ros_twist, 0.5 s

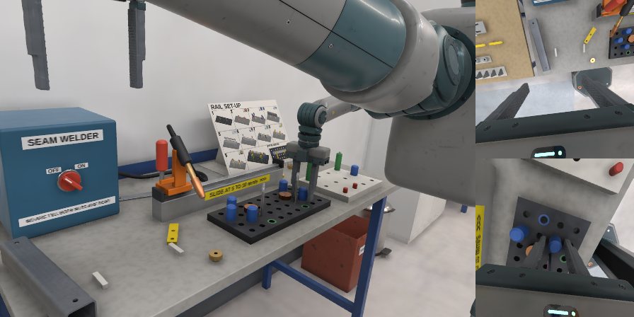R 452 -154 35, 0 0 -100, -99 -17 0, 45. L 419 510 398, 0 0 -100, 0 -100 0, 128. Base. Camera -98 726 444, 67 -69 -28, -71 -71 6

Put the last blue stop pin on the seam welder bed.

right_twist: {linear: {x: 0.000, y: 0.000, z: 0.067}, angular: {x: 0.00, y: 0.00, z: 0.00}}
right_gripper: {position: 0.045}
left_twist: {linear: {x: 0.000, y: 0.000, z: 0.000}, angular: {x: 0.00, y: 0.00, z: 0.00}}
left_gripper: {position: 0.128}
cmd_vel: {linear: {x: 0.000, y: 0.000}, angular: {z: 0.000}}
